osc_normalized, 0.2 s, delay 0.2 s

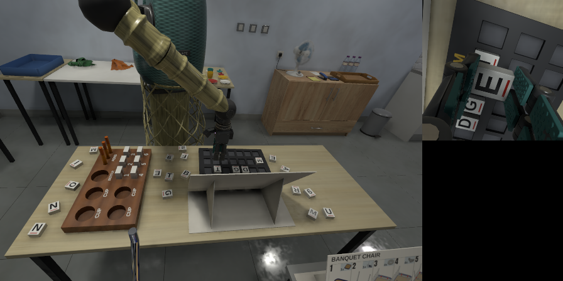R 604 35 117, 0 -1 -100, -94 34 0, 41. Base. Camera 1206 -333 705, -71 38 -59, 41 91 9

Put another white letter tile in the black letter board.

[0.023, 0.323, -0.056, 0.005, 0.000, -0.001, 0.44, 0.000, 0.000, 0.000]
